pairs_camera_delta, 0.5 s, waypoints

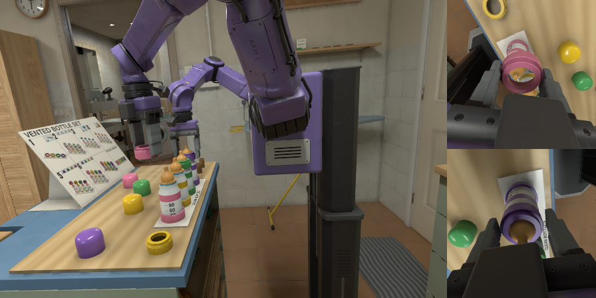R -128 21 909, 8 97 23, 99 -6 -10, 66. L -184 -1 620, 9 97 23, -78 -8 62, 56. Base. Camera 344, -8 -97 -23

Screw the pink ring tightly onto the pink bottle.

R: position x=+0 y=+0 z=+0 rotation rx=-6.0 ry=-69.7 rz=-16.6 | L: position x=+0 y=+0 z=+0 grip=-10 | base forward=+0 left=+0 turn_left=+0.0
